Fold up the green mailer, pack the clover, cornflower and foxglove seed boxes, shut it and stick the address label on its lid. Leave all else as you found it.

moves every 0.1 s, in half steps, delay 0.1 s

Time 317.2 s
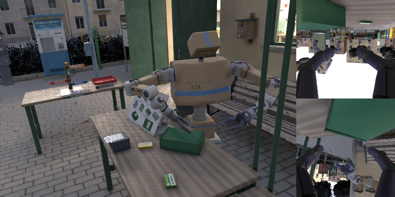C520 R550660543572569493505506600088t500447646i500552647e468607594 L605659537409531473530505405044t500531646i500470647e702624603

B500492560
B500494551
B499495540
B499496529
B500498517
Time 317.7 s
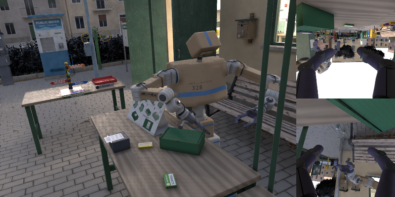C520 R570660537572569507485506599088t500447646i500552647e480607570 L625659542416531456548505412044t500531646i500470647e708624626

hold
hold
hold
hold
R455498516511516493500t500512500i500490500
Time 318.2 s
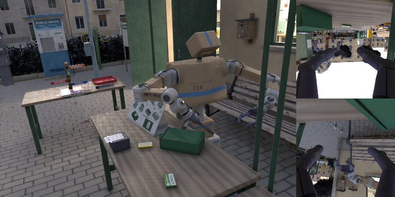C520 R574660537571569510481506598088t500447646i500552647e482607567 L629659544418531452552505414044t500531646i500470647e708624630

R408498529521532486500t500513500i500488500
R383498536524540481500i500488500
R385498535524542481500t500505500i500488500
R389498534526540481500i500488500
R391498534526540481500t500506500i500488500
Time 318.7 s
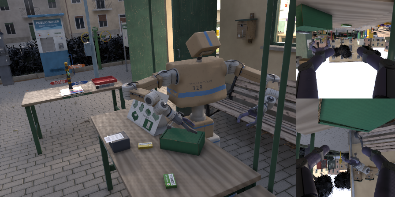C520 R553660542580560500507491599062t500460646i500539647e462608587 L629659544418531452551504414044t500531646i500470647e708624630

R391498534524540481500t500512500i500494500
R387498535524540481500t500512500i500495500e468460602
R387498535526540481500t500502499i500495499e480468593
R387498535526540481500t500503499i500488498
R392498536524540483500t500503499i500497499
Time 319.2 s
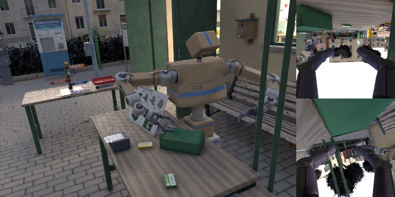C520 R523659550586548481539465585039t500472646i500527647e450597616 L629659544418531452551505414044t500531646i500470647e708624630

R390500536524540483500t500508499i500495499
R393498533524538481500t500500501i500502500
R391498534526540481500t500500501i500503501
R394498535526540481500
R395496535524540483500
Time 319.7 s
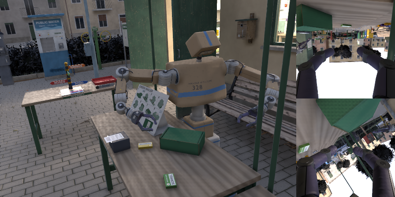C520 R494659558582541460557440556032t500474646i500523646e450593635 L629659544418531452551505414044t500531646i500470647e708624630

R391496534524540483500
R391496534524540481500
R391498534524540481500
R393496533524540483500
R395496533526540482500
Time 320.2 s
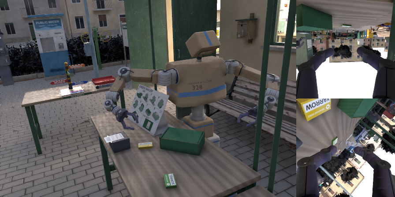C520 R465659566570539440559422519033t500475646i500525647e452597649 L629659544418531452551505414044t500531646i500470647e708624630

R393496533524542483500
R393496533524540483500
R391496534524540483500
R394494531524540483500
R394498531524542483500
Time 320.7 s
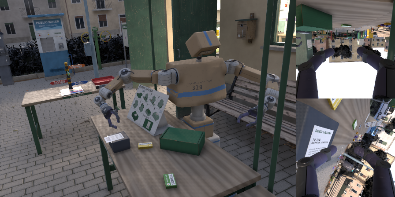C520 R439659574555543428547413483033t500475646i500525647e453600651 L629659544418531452551505414044t500531646i500470647e708624630

R403512524524538483500
R417532514521534486500
R455564494514522492500
R490584480
R507560481
